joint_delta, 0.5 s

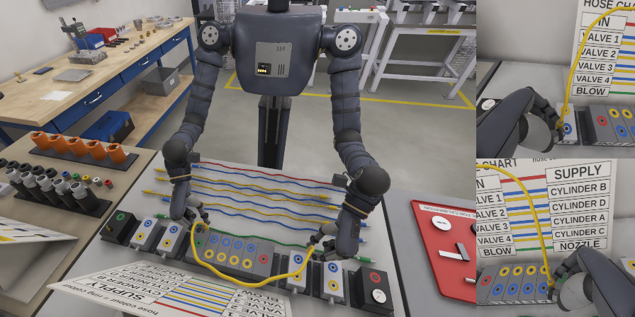R joints 32 12 -17 89 27 -70 52, 653 -103 101, 9 63 -77, 94 -30 -14, 2, tips 15 35 124, 16 58 125, 7 45 63, -10 43 56, -22 42 51. L joints 30 13 -2 86 33 -74 36, 655 191 101, 8 -63 -77, -95 -28 14, 1, tips 15 -36 124, 16 -59 125, 7 -45 63, -10 -43 56, -22 -42 51. Torso joints 764. Base. Camera 940 94 674, -69 -20 -70, -24 97 -4

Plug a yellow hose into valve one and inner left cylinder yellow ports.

R623458282368434601701498t502519493i504481492m500500500r499501500l501500501 L547500443430489570530499t502489496i502510496m500500500r500500500l500500500 B500500500
